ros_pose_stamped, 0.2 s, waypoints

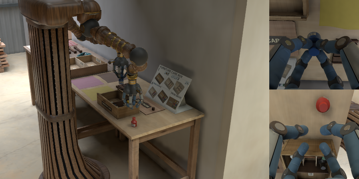R 356 -340 992, 4 2 -100, -70 71 -2, 43, tips 0 -31 179, 31 0 179, 0 31 179, -31 0 179. L 531 120 1035, 0 -2 -100, -71 71 -1, 19, tips 0 19 179, 19 0 179, 0 -19 179, -19 0 179. Base. Camera -843 -2199 2045, 50 77 -39, 84 -54 1
right_pose: {position: {x: 0.3557, y: -0.3405, z: 0.9917}, orientation: {x: -0.380, y: 0.925, z: 0.000, w: 0.023}}
right_gripper: {position: 0.0425}
right_thumb: {thumb_x: 0.0000, thumb_y: -0.0310, thumb_z: 0.1789}
right_index: {index_x: 0.0308, index_y: 0.0003, index_z: 0.1785}
right_middle: {middle_x: 0.0004, middle_y: 0.0312, middle_z: 0.1788}
right_ring: {ring_x: -0.0312, ring_y: -0.0002, ring_z: 0.1787}
left_pose: {position: {x: 0.5306, y: 0.1198, z: 1.0352}, orientation: {x: 0.384, y: -0.923, z: 0.009, w: 0.003}}
left_gripper: {position: 0.0185}
left_thumb: {thumb_x: 0.0000, thumb_y: 0.0189, thumb_z: 0.1785}
left_index: {index_x: 0.0191, index_y: 0.0005, index_z: 0.1790}
left_middle: {middle_x: 0.0001, middle_y: -0.0192, middle_z: 0.1786}
left_ring: {ring_x: -0.0188, ring_y: 0.0004, ring_z: 0.1790}
base: {forward: 0.0000, left: 0.0000, turn_left: 0.000}

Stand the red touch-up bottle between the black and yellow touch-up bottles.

right_pose: {position: {x: 0.3431, y: -0.3719, z: 0.9887}, orientation: {x: -0.380, y: 0.925, z: 0.000, w: 0.005}}
right_gripper: {position: 0.0423}
right_thumb: {thumb_x: 0.0000, thumb_y: -0.0311, thumb_z: 0.1789}
right_index: {index_x: 0.0309, index_y: 0.0004, index_z: 0.1785}
right_middle: {middle_x: 0.0004, middle_y: 0.0313, middle_z: 0.1788}
right_ring: {ring_x: -0.0313, ring_y: -0.0002, ring_z: 0.1786}
left_pose: {position: {x: 0.5101, y: 0.0777, z: 1.0367}, orientation: {x: 0.384, y: -0.923, z: 0.017, w: 0.009}}
left_gripper: {position: 0.0035}
left_thumb: {thumb_x: 0.0000, thumb_y: 0.0065, thumb_z: 0.1719}
left_index: {index_x: 0.0010, index_y: 0.0019, index_z: 0.1694}
left_middle: {middle_x: 0.0008, middle_y: -0.0026, middle_z: 0.1696}
left_ring: {ring_x: 0.0001, ring_y: 0.0011, ring_z: 0.1689}
base: {forward: 0.0000, left: -0.0001, turn_left: 0.000}
